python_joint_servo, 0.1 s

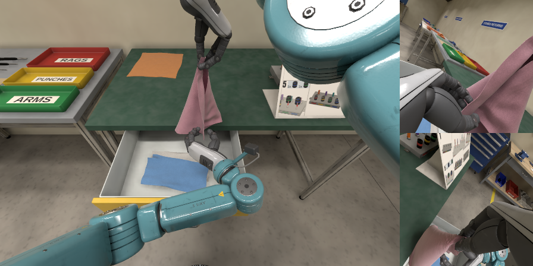R joints 127 -21 -127 22 126 -115 134, 558 -8 1117, 4 24 -97, -17 -95 -25, 0, tips 17 41 126, 22 52 126, 5 45 125. L joints 42 -9 -74 86 -55 -114 162, 512 -12 921, 97 -7 -22, -8 -100 -2, 21, tips 16 -31 123, 21 -65 124, 4 -67 124. Torso joints 259. Base. Head 0 49. Camera 166 0 1311, 66 0 -75, 0 -100 0
right.servo_j([2.219, -0.375, -2.218, 0.384, 2.198, -2.009, 2.341])
right.gripper.move(0.000)
right.move_thumb(0.017, 0.041, 0.126)
right.move_index(0.022, 0.052, 0.126)
right.move_middle(0.005, 0.045, 0.125)
left.servo_j([0.736, -0.151, -1.298, 1.502, -0.963, -1.986, 2.832])
left.gripper.move(0.021)
left.move_thumb(0.016, -0.031, 0.123)
left.move_index(0.021, -0.065, 0.124)
left.move_middle(0.004, -0.067, 0.124)
torso.move(0.259)
base.move(0.000, 0.000, 0.000)
head.move(0.000, 0.850)

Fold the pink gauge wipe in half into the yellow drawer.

right.servo_j([2.219, -0.374, -2.218, 0.384, 2.199, -2.009, 2.342])
right.move_thumb(0.019, 0.075, 0.110)
right.move_index(0.018, 0.028, 0.115)
right.move_middle(0.005, 0.037, 0.120)
left.gripper.move(0.019)
left.move_thumb(0.015, -0.029, 0.124)
left.move_index(0.021, -0.064, 0.126)
left.move_middle(0.004, -0.064, 0.125)
